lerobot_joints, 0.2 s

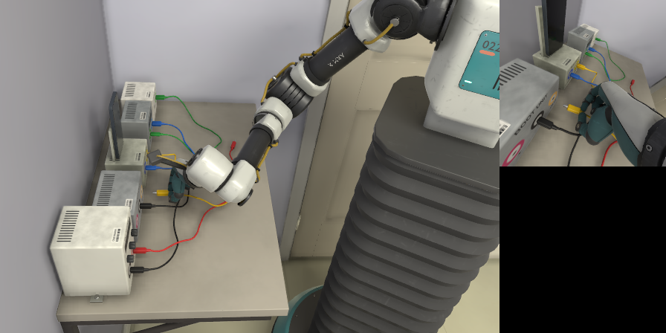R joints -13 36 97 2 -108 156, 239 -551 33, 18 -29 -94, -85 -52 0, 0, tips 17 36 106, 20 53 108, 6 44 65, -10 42 58, -22 41 52. Torso joints 457. Base. Camera 869 -117 786, -71 -27 -65, -43 90 9
{"j1.pos": -12.6, "j2.pos": 35.9, "j3.pos": 96.8, "j4.pos": 1.8, "j5.pos": -108.3, "j6.pos": 156.0, "grip.pos": 0, "thumb_x.pos": 17.4, "thumb_y.pos": 36.4, "thumb_z.pos": 106.1, "index_x.pos": 19.6, "index_y.pos": 52.9, "index_z.pos": 107.8, "middle_x.pos": 6.0, "middle_y.pos": 43.8, "middle_z.pos": 64.7, "ring_x.pos": -9.8, "ring_y.pos": 42.2, "ring_z.pos": 57.8, "little_x.pos": -21.6, "little_y.pos": 40.8, "little_z.pos": 52.4, "t1.pos": 456.8, "forward.pos": 0.0, "left.pos": 0.0, "turn_left.pos": 0.0}

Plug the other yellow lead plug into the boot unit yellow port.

{"j1.pos": -12.4, "j2.pos": 35.9, "j3.pos": 96.5, "j4.pos": 1.8, "j5.pos": -108.2, "j6.pos": 155.9, "grip.pos": 0, "thumb_x.pos": 17.8, "thumb_y.pos": 39.3, "thumb_z.pos": 104.4, "index_x.pos": 20.0, "index_y.pos": 50.1, "index_z.pos": 105.9, "middle_x.pos": 6.0, "middle_y.pos": 43.9, "middle_z.pos": 65.2, "ring_x.pos": -9.9, "ring_y.pos": 41.8, "ring_z.pos": 57.9, "little_x.pos": -21.1, "little_y.pos": 40.4, "little_z.pos": 52.7, "t1.pos": 456.8, "forward.pos": 0.1, "left.pos": -0.1, "turn_left.pos": 0.0}
